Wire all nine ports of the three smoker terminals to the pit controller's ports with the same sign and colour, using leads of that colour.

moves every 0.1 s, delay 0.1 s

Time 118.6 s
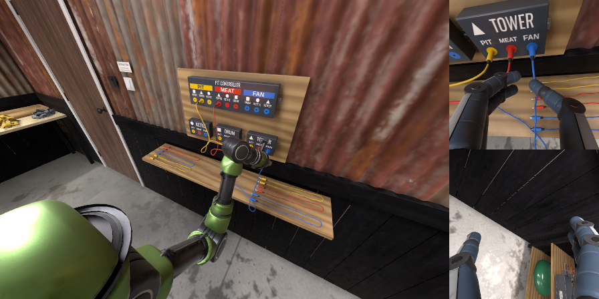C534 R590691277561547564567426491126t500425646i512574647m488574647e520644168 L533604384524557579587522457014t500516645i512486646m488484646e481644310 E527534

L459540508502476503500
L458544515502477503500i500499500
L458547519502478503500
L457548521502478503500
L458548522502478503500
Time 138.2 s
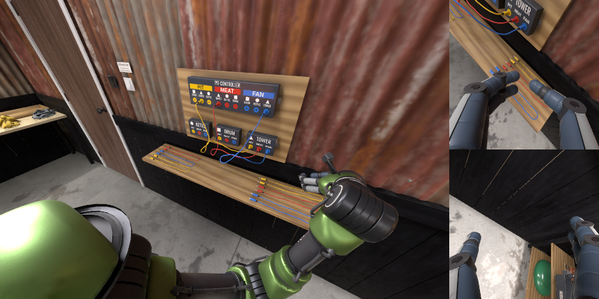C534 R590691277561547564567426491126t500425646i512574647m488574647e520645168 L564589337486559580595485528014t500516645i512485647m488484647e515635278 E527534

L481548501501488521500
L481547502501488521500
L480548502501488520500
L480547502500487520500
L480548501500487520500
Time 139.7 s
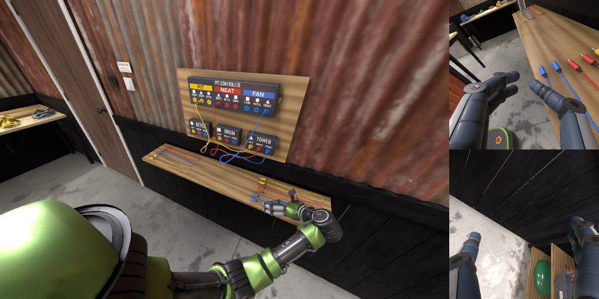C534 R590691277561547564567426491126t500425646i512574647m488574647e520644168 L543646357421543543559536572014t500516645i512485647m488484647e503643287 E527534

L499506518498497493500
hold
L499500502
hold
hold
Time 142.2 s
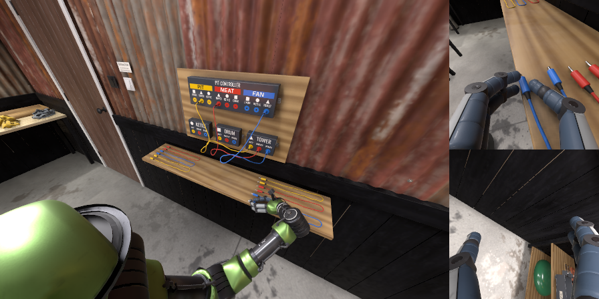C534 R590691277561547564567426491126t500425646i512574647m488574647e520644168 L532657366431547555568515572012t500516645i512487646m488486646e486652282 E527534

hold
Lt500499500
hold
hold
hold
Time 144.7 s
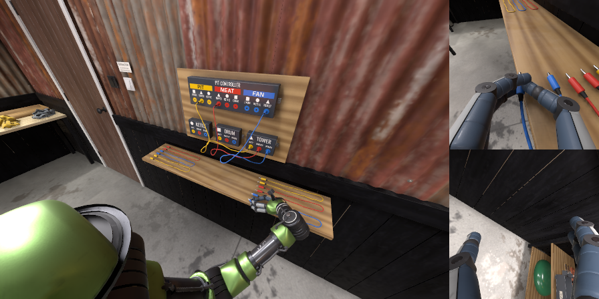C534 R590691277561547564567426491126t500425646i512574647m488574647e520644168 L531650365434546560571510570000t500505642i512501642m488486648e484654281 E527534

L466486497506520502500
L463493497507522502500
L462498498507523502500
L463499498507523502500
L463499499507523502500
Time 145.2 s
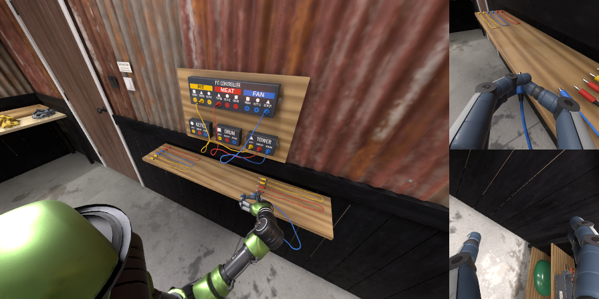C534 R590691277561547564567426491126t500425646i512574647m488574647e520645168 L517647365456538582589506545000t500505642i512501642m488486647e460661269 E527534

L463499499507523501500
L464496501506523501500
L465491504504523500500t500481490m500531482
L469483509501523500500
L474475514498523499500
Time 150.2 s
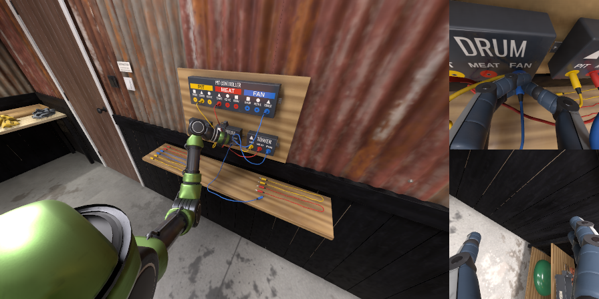C534 R590691277561547564566426491126t500425646i512574647m488574647e521644167 L508604421551561560580492441000t500504642i512502642m488486648e459629334 E527534

hold
hold
hold
hold
hold
hold
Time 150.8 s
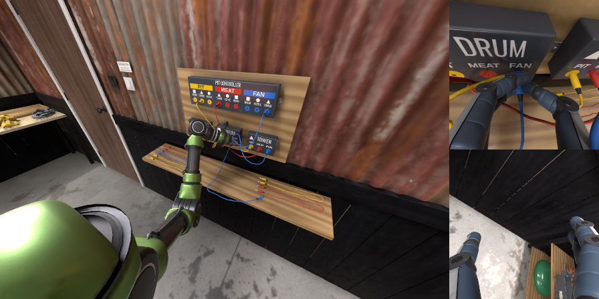C534 R590691277561547564566426491126t500425646i512574647m488574647e521644167 L508604421551561560580492441000t500504642i512502642m488485648e459629334 E527534

Lt500478486i500513493m500529486
L503499502t500475482i500515490m500532483
L505500504i500516490
L506501506t500475483
L506501506
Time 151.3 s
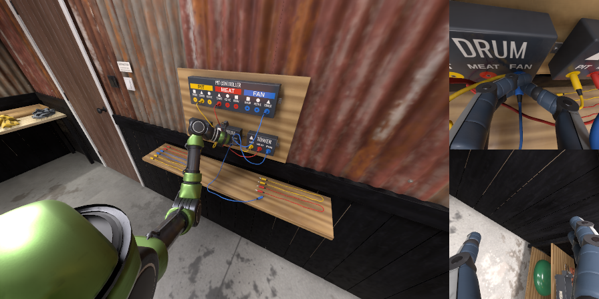C534 R590691277561547564566426491126t500425646i512574647m488574647e521644168 L508604423551561560580491441000t500503640i512502641m488485648e460628334 E527534

L506501505
L505501504
hold
L505501505
hold
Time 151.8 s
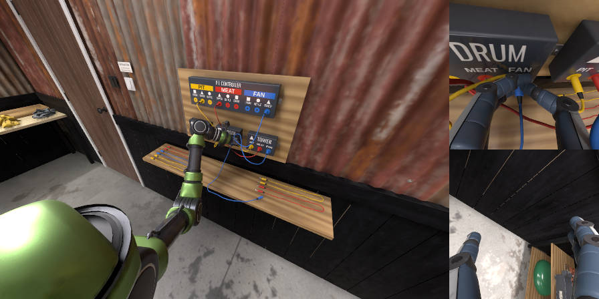C534 R591691277561547564566426491126t500425646i512574647m488574647e521645168 L509605424551561560580492441000t500502640i512503641m488485648e460628335 E527534

L505501505
hold
hold
hold
L501500500
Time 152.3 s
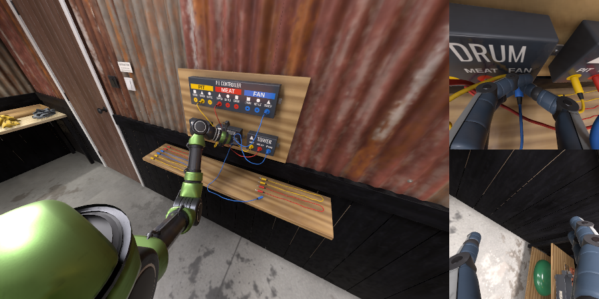C534 R591691277561547564566426491126t500425646i512574647m488574647e521645168 L509605424551561560580492441000t500502640i512504640m488485648e460628336 E527534

hold
L500499498
L499498497
L499498497
hold
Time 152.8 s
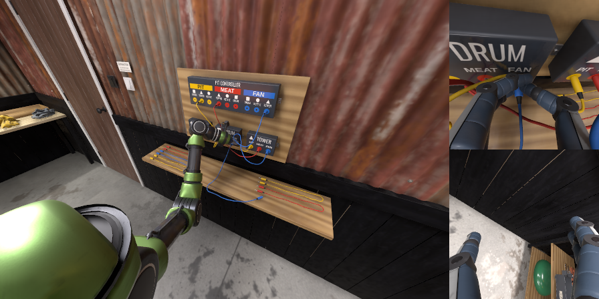C534 R590691276561547564566426491126t500425646i512574647m488574647e521644167 L508605423551561560580492441000t500502640i512504641m488484648e459628334 E527534

hold
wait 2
L499499497t500480488i500511494m500531484
L499499496t500493497i500499500m500519491
Lt500509504i500486505m500505497
L498498494t500514505i500482505m500500498
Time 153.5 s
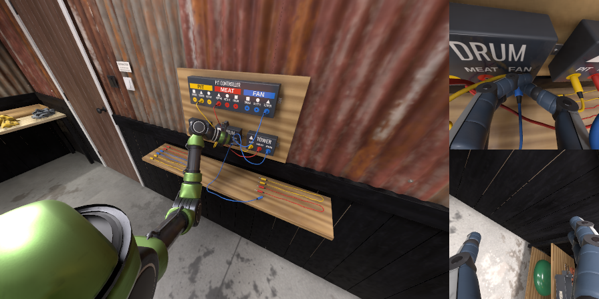C535 R590691276561547564566426491126t500425646i512574647m488574647e520644167 L508605422551561561580492441000t500502641i512502641m488484649e459628334 E527534

L493493488t500516505i500481505
L487488480t500514504i500482505m500501498
L480484470t500509502i500485503m500503498
L476485461t500503501i500490502
L475495451500499499500t500497499i500496500m500501500
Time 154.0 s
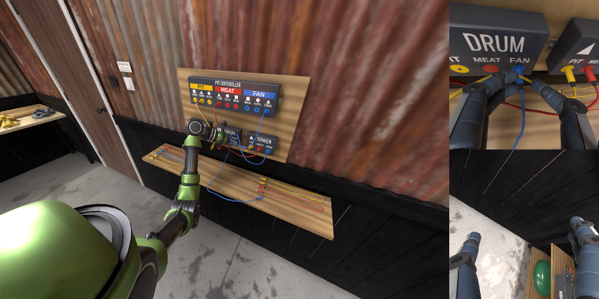C534 R590691276561547564566426491126t500425646i512574647m488574647e521644167 L505602417551561561580492441021t500520646i512481647m488484646e457630333 E527534

L476508443500499498500i500504500
L477518438500498497500t500496499i500507499m500500501
L479522437500498496500
L481526436i500504499
L486529437500499498500
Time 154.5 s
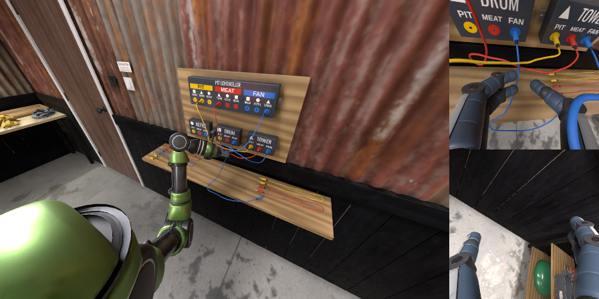C534 R590691277561547564566426491126t500425646i512574647m488574647e521644167 L493605391552558562581489443016t500517646i512483647m488485647e451646314 E527534

L495533439502502499500
L506537443503504501500
L522541454505508504500
L535542465507511506500
L543541477508514508500
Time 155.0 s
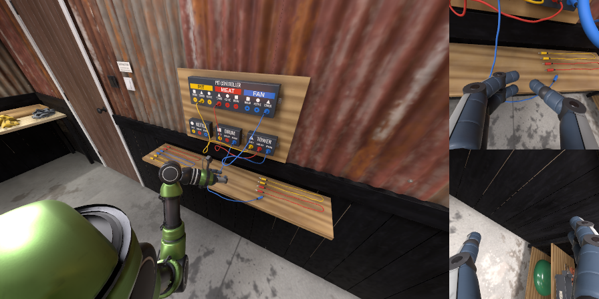C534 R590691277561547564566426491126t500425646i512574647m488574647e521645168 L495621368554556563579493439015t500516645i512484647m488485647e453658288 E527534

L545537485508514508500
L539530491506512507500
L530522494505509505500
L518513496
hold
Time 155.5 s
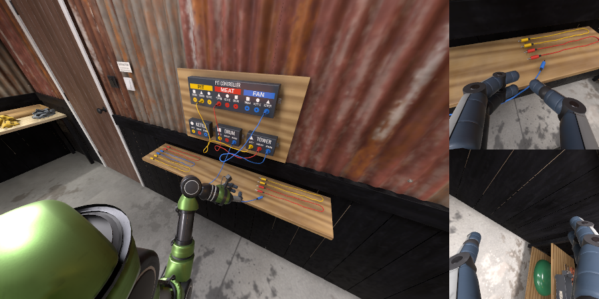C534 R590691277561547564567426491126t500425646i512574647m488574647e521645168 L512635363559556558567507426015t500516645i512484646m488485647e455660280 E527534

hold
hold
hold
hold
hold
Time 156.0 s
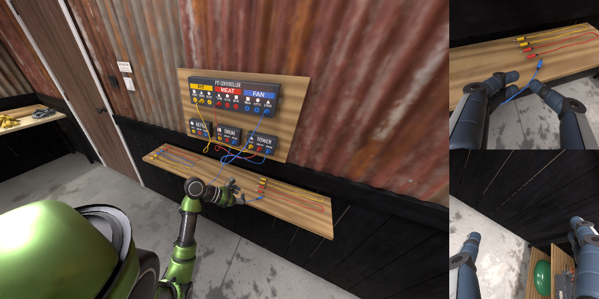C534 R590691277561547564566426491126t500425646i512574647m488574647e521644168 L513635362559556558566508425015t500516645i512484646m488485647e455660280 E527534

L499500500
hold
hold
hold
hold
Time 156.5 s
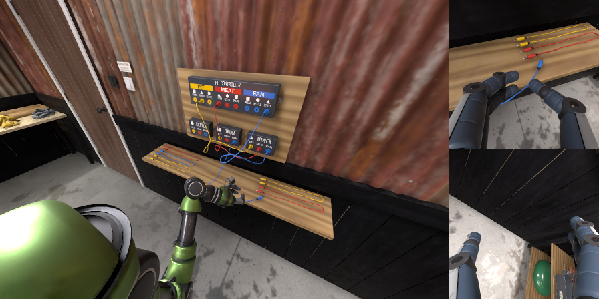C534 R590691277561547564566426491126t500425646i512574647m488574647e521644168 L513636363559556558566508425015t500516645i512484646m488485647e455660280 E527534

hold
B499492500
B498477500
B497461500
B496452500
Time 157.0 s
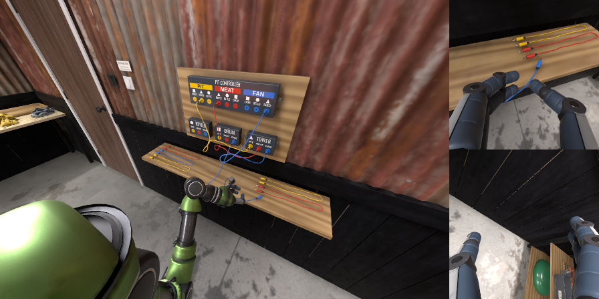C535 R592690276561547564566425491126t500425646i512574647m488574647e525644165 L514636362560556558566507425015t500516645i512484646m488485647e460660277 E527534

B496452500
B497460501
B498476501
hold
hold
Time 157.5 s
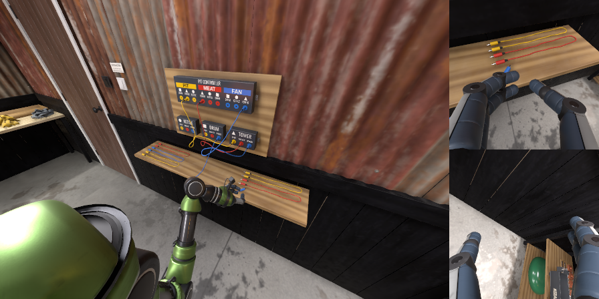C534 R589691278560547564567426491126t500425646i512574647m488574647e519645169 L511635363559556558566508425015t500516645i512484646m488485647e453660281 E527534

hold
hold
hold
hold
hold
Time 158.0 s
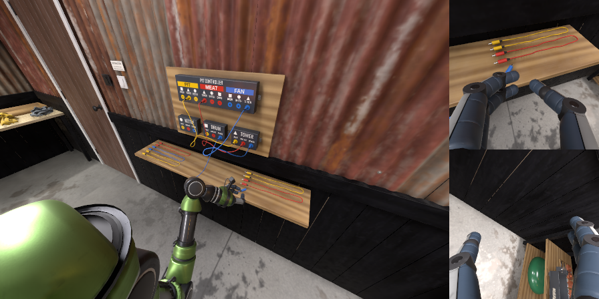C534 R590691277561547564567426491126t500425646i512574647m488574647e521644168 L513636363559556558566508425015t500516645i512484646m488485647e455660280 E527534

hold
hold
L493507499503503499500
L488514499507506498500
L484524506512510498500
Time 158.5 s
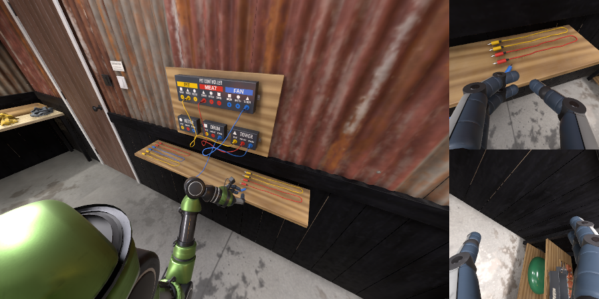C534 R590691277561547564567426491126t500425646i512574647m488574647e521644168 L512637363561554558565509424015t500516645i512484646m488485647e455660277 E527534

L485528515514513500500
L493526528514514505500
L502520537511512509500
L509512537508509511500
L510507531505506510500
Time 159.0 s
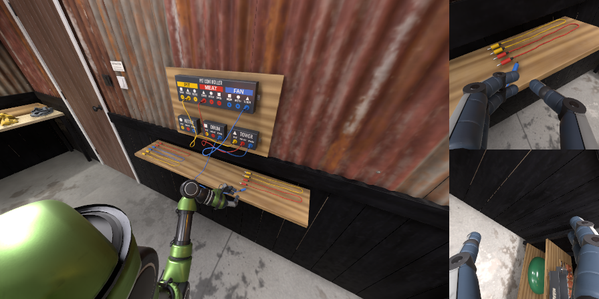C534 R590691277561547564566426491126t500425646i512574647m488574647e521644168 L509647373569547555549526417015t500516645i512484646m488485647e455659284 E527534

L507502518503503507500
hold
L501499501
hold
hold
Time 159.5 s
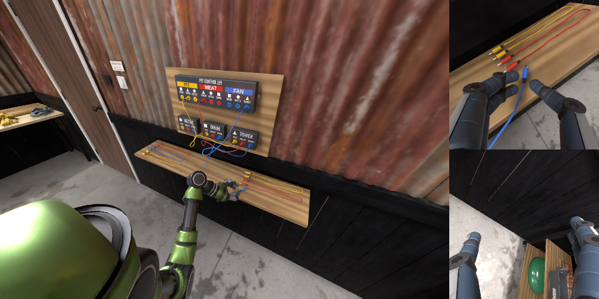C534 R590691277561547564566426491126t500425646i512574647m488574647e521644168 L511648379567550554544532416015t500516645i512484646m488485647e456657289 E527534

hold
hold
L506503504
L513506509
L521510515500499501500
L524513517500498501500
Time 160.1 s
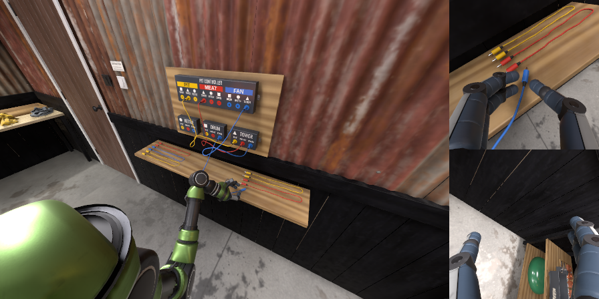C534 R590691277561547564566426491126t500425646i512574647m488574647e521644168 L515650382567551554544532416015t500516645i512484646m488485647e457657291 E527534

L520514514
L514514509
L506511504
L502507501
hold
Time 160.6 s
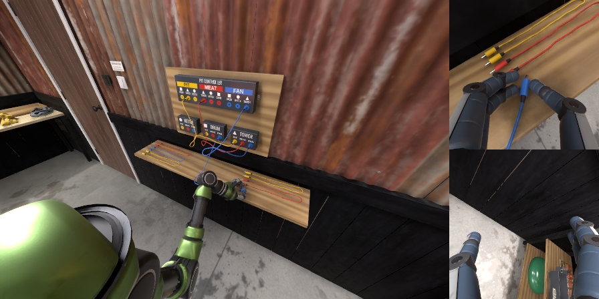C534 R590691277561547564566426491126t500425646i512574647m488574647e521644168 L520656386566551555545532417015t500516645i512484646m488485647e459656293 E527534

hold
L500500499
hold
Lt500501500
Lt500496500i500504500m500505500
Li500505500
L499500500t500496500m500506500
L499499501t500495500i500505500m500506499
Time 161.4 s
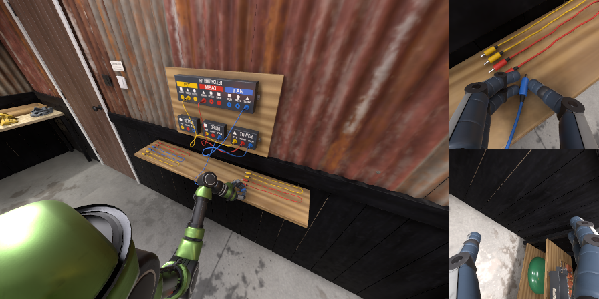C534 R590691277561547564567426491126t500425646i512574647m488574647e521644168 L520656386566551556545532417009t500513645i512488647m488487647e459656293 E527534

L499500501500499500500t500501500i500505500m500501499
L499500500500497500500t500501500i500505500
L499500498500494500500i500505500
L499499496500490500500t500494498i500501499m500504499
L499499495500487499500t500491497i500502498m500507498
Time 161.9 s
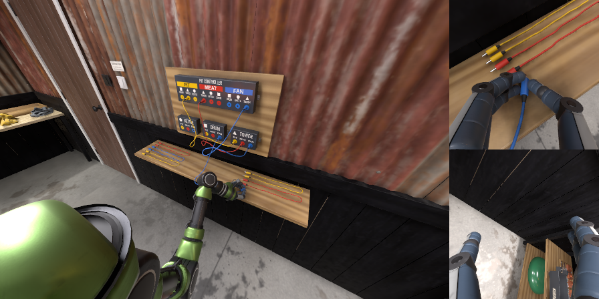C534 R590691277561547564567426491126t500425646i512574647m488574647e521644168 L520656386563551558549533419005t500513646i512494647m488488647e459657291 E527534

L499500495501484499500m500508498
L498500494501482499500t500496498
L498500494501481499500
L498500494500481499500t500497499
L498500494500481499500
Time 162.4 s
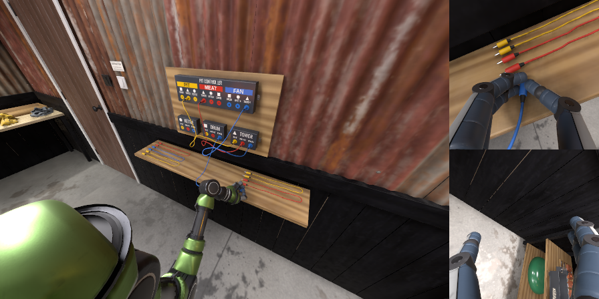C534 R590691277561547564567426491126t500425646i512574647m488574647e521644168 L519656385548550573567533434001t500510644i512496645m488488647e458659281 E527534

L498500494501481499500m500509496
L499500494501481499500m500508497
L499500494501481499500
L499500494500481499500
L498500494500481499500
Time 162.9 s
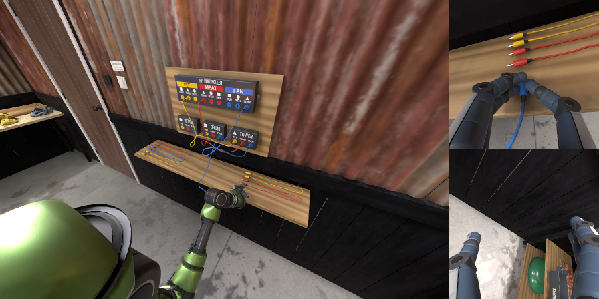C534 R590691277561547564567426491126t500425646i512574647m488574647e521644168 L518656383526549583583532455001t500510645i512496645m488489647e457660273 E527534

L498500495501481499500
L499501495501481499500
L499501495501481499500
L499501495500481499500
L499501495500481499500
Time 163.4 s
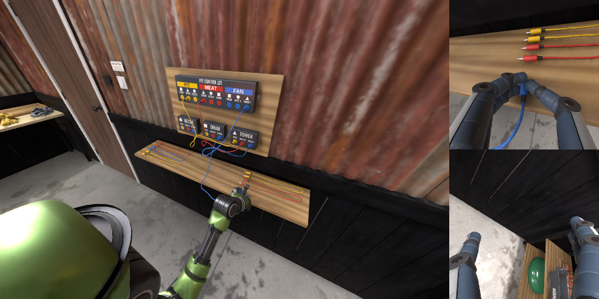C534 R590691277561547564567426491126t500425646i512574647m488574647e521645168 L517656381502548588593531481001t500510645i512496645m488489647e457661271 E527534

L499501495500481499500
L499501496500481499500
L498501496500481499500
L498501496500481499500
L499501495501481499500
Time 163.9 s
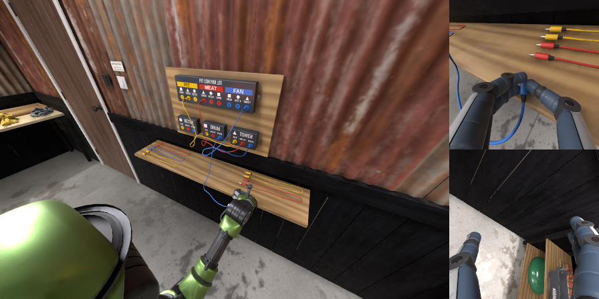C534 R590691277561547564567426491126t500425646i512574647m488574647e521645168 L516656380481547586595530505001t500510645i512496645m488489647e459660272 E527534

L499501496501482499500
L499501496500483499500
L499501497500485499500
L499501497500487499500
L498501497500489500500
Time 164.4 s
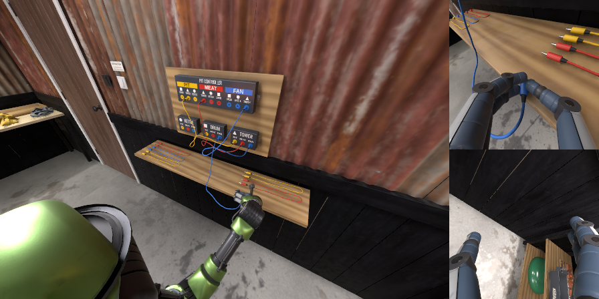C534 R590691277561547564567426491126t500425646i512574647m488574647e521644168 L515656378460547579591529529001t500510645i512496645m488489647e464660275 E527534

L499501498500491500500m500509496
Lt500497499
L499500499t500496499
hold
hold
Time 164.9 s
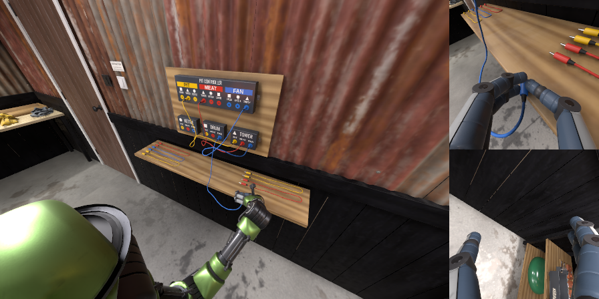C534 R590691277561547564567426491126t500425646i512574647m488574647e520644168 L515656378451546574587529540001t500510645i512496645m488489647e467659277 E527534

hold
L499501499501500497500t500498499m500504498
L498501499503500494500t500500499m500500501
L498502498505500491500t500502500i500498500m500499500
L497502498506500491500t500503500i500497500m500498500
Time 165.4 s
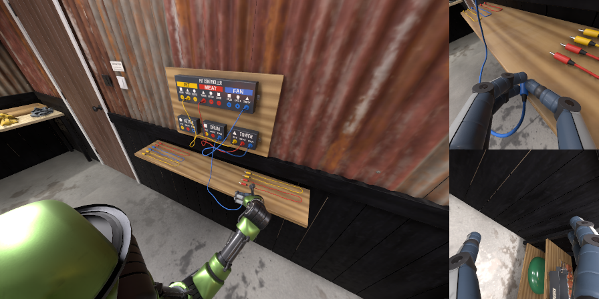C534 R590691277561547564567426491126t500425646i512574647m488574647e520644168 L515656377453547575588524540002t500511645i512496645m488488647e465659275 E527534

L497502498506500491500t500504500i500496500m500497499
L498501498506501493500
L499500499504501495500
L499500499
hold
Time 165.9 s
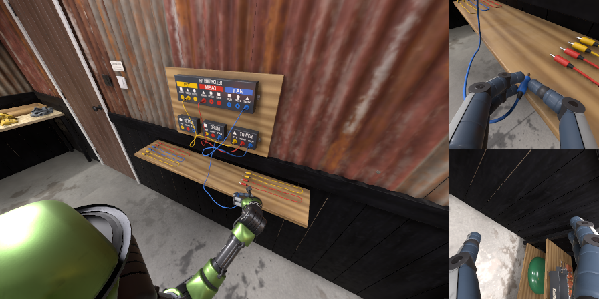C534 R590691277561547564567426491126t500425646i512574647m488574647e521645168 L514657377459546579590511541010t500515645i512492645m488485647e462660272 E527534

hold
hold
Lt500496501i500501502m500505500
hold
Lt500501500i500502501m500502500
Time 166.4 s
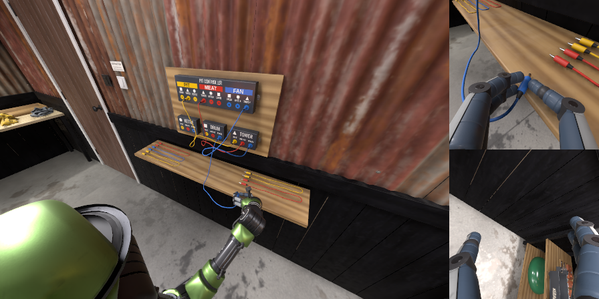C534 R590691277561547564567426491126t500425646i512574647m488574647e521644168 L514657377459546579591511541008t500514646i512492646m488486647e461660272 E527534

Lt500500499
Lt500487494i500508496m500510496
Lt500476488i500515492m500518492
Lt500474486i500517491m500521490
Lt500485493i500508496m500518492
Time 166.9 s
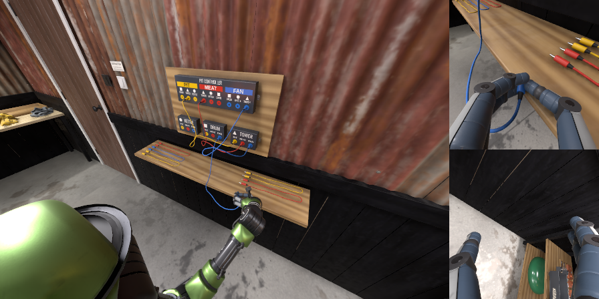C534 R590691277561547564567426491126t500425646i512574647m488574647e521645168 L514657377459546579591511541000t500507642i512501642m488487647e461660272 E527534

Lt500493498i500502500m500515494
Lt500494498i500501500
hold
Lt500491496i500503498
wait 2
L498486499
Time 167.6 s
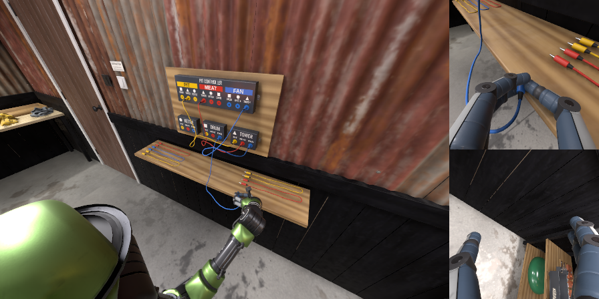C534 R590691277561547564567426491126t500425646i512574647m488574647e521644168 L514657377459546579591511541000t500508644i512500643m488487647e461660272 E527534

L495474498500501499500
L483469496498506495500
L471474495496512491500
L461484495495516488500
L457491496495518486500
